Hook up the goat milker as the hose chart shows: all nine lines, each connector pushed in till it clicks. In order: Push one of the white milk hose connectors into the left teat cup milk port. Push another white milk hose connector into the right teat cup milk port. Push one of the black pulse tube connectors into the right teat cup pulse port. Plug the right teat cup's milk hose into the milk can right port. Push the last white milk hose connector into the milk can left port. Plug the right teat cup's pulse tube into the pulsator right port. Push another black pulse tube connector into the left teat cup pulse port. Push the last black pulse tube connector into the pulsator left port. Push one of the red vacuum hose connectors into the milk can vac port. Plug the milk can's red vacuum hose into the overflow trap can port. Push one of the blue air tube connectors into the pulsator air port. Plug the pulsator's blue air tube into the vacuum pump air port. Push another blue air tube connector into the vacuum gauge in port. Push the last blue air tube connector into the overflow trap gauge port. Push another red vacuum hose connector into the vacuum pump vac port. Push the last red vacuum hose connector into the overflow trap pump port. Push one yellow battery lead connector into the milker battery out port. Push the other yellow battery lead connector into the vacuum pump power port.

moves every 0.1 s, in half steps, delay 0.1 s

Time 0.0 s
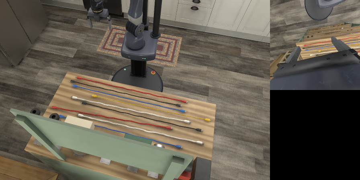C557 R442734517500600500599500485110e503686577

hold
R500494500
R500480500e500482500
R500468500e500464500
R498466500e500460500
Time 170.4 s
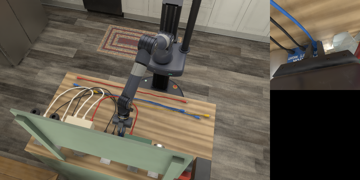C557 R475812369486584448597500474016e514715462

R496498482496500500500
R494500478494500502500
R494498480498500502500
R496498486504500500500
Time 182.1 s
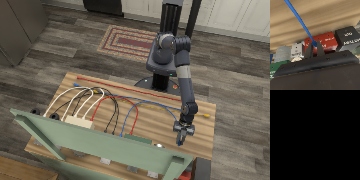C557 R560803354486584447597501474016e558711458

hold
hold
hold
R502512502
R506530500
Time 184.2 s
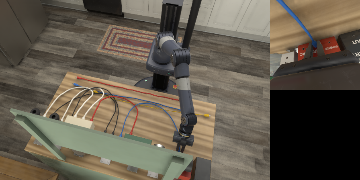C557 R561817344485583447597500474016e559726448

R498496492
R498498498494500500500
hold
R498496498
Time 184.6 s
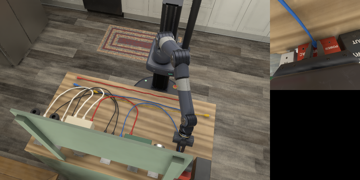C557 R561817344486584447597500474016e559725448

hold
hold
R498498502500500500500
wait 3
R498498502500500500510
R498498502500500500508
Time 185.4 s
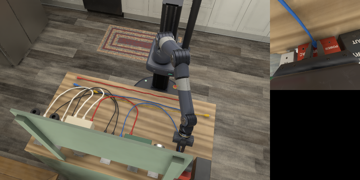C557 R561817344486584447597500474016e559725448

hold
hold
R500490508498500500500
R505474524
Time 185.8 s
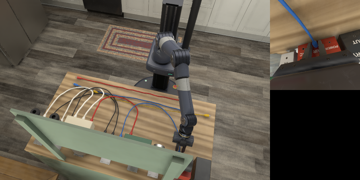C557 R561817344486584447597500474024e559724449

R507460546498496500500
R502456570498488500500
R498464584500478500500
R502478580502464500500
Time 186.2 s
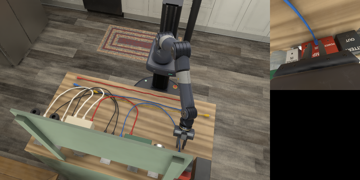C557 R562809356489583445598500480024e557709459

R508492570502456500500
R509498564502454498500
R513498562502452498500
R513500564500452500500
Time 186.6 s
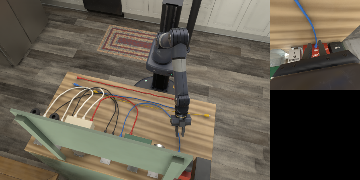C557 R563807371507584445599500513024e553701467

R515502564500452500500
R515502564500452498500
R517502562500452498500
R517502564500450500500
